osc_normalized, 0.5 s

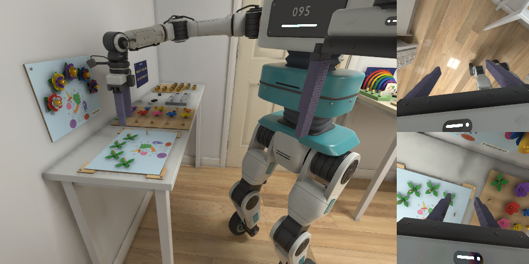R 552 -359 68, 3 -1 -100, -51 -86 -1, 65. L 385 275 217, 0 0 -100, 0 -100 0, 128. Base. Camera 686 353 352, -49 -75 -45, -84 54 2

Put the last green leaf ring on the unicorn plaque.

[-0.037, -0.657, -0.058, -0.042, -0.085, 0.392, -0.02, 0.000, 0.000, 0.000, 0.000, 0.000, 0.000, -1.00, 0.000, 0.000, 0.000]
